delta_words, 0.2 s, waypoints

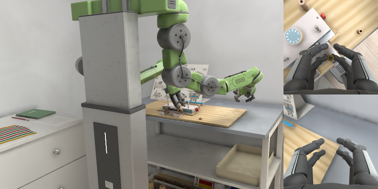R 585 385 1593, 7 64 77, 100 0 -10, 31, tips 18 -24 147, 18 23 147, -18 23 146, -18 -23 147. L 209 408 1566, 37 93 7, 22 -1 -98, 12, tips 19 14 147, 18 -14 146, -18 -15 147, -18 15 147. Base. Camera 485, -1 21 98, 100 5 0

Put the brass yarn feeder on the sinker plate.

R right 0 close 1t500500500i500500500m500500500r500500500 L left 29 down 7 away 22 cw 3 open 1t500501500i500500500m500501499r500498499 B500500500
